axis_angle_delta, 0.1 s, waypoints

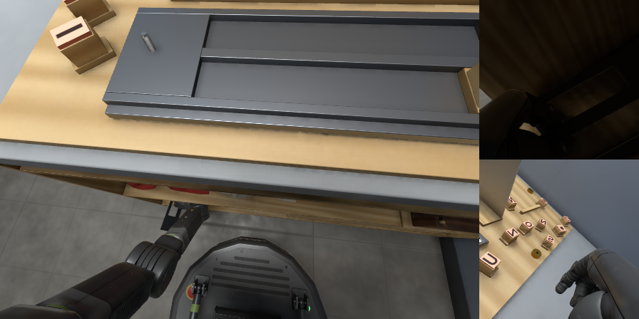R 407 -384 975, 20 6 -98, 96 20 20, 25, tips 15 19 125, 15 74 125, 6 43 74, -10 40 66, -22 39 60. L 424 326 86, 24 9 -97, -17 -98 -13, 0, tips 18 -49 120, 23 -59 123, 7 -49 121, -10 -40 59, -21 -40 53. Base. Head 7 42. Camera 306 9 1005, 32 9 -94, 11 -99 -6

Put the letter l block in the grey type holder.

right position: 0.0 0.0 0.1; rotation: -0.84 0.54 -0.08 0.4; gripper: 2.5; thumb: 0.0 0.0 0.0; index: 0.0 -0.1 0.0; middle: 0.0 0.0 0.0; ring: 0.0 0.1 -0.1; little: 0.0 0.0 0.0
left position: -0.2 0.0 0.9; rotation: 0.70 -0.65 0.29 0.2; thumb: 0.0 -2.1 -1.2; index: -0.2 1.2 -0.4; middle: -0.2 0.6 -0.4; ring: 0.0 -0.2 -0.3; little: 0.0 0.0 -0.1
base: 0.0 0.0 0.0
head: -0.3 0.0
